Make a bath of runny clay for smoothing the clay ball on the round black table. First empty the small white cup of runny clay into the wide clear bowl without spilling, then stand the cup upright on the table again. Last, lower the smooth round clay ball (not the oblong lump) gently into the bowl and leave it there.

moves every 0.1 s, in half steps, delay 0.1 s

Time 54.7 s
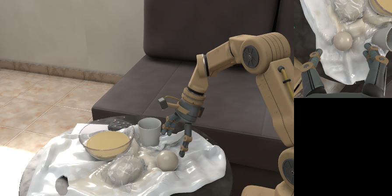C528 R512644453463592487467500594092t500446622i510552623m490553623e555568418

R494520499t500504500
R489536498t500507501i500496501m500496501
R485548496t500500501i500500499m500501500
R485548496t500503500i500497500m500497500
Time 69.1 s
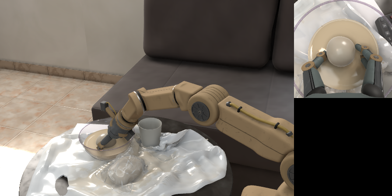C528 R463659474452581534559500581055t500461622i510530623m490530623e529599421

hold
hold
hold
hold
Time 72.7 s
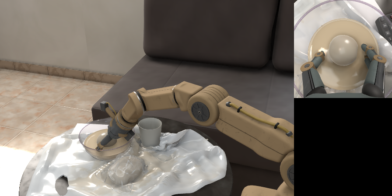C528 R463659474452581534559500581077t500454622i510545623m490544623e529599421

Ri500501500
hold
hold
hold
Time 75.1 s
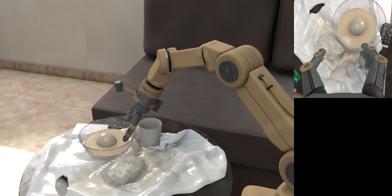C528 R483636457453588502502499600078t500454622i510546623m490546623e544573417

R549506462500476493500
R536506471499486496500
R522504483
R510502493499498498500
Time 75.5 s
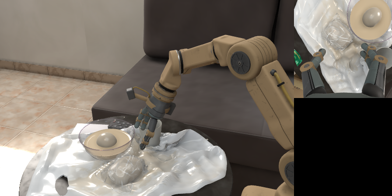C528 R491637450456590497491499600078t500454622i510546623m490546623e548568413

hold
hold
R500500500
hold
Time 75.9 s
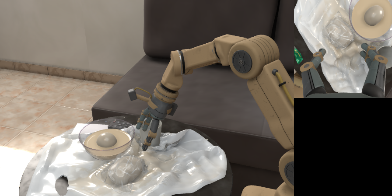C528 R492637450456590496490499599078t500454622i510546623m490546623e548568413

hold
hold
hold
hold
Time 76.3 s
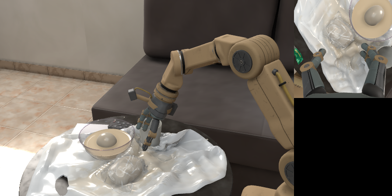C528 R492637450456590496490499599078t500454622i510546623m490546623e548568413

hold
hold
hold
hold
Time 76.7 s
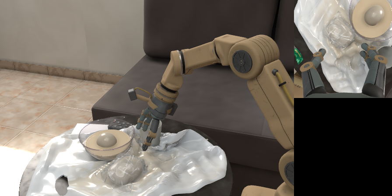C528 R492637450456590496490499599078t500454622i510546623m490546623e548568413

hold
hold
hold
hold
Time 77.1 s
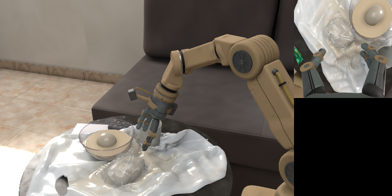C528 R492637450456590496490499599078t500454622i510546623m490546623e548568413

hold
hold
hold
hold
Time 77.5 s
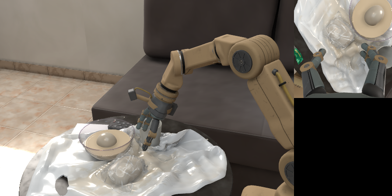C528 R492637450456590496490499599078t500454622i510546623m490546623e548568413

hold
hold
hold
hold
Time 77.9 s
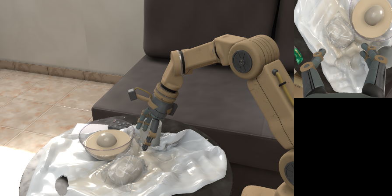C528 R492637450456590496490499599078t500454622i510546623m490546623e548568413

done
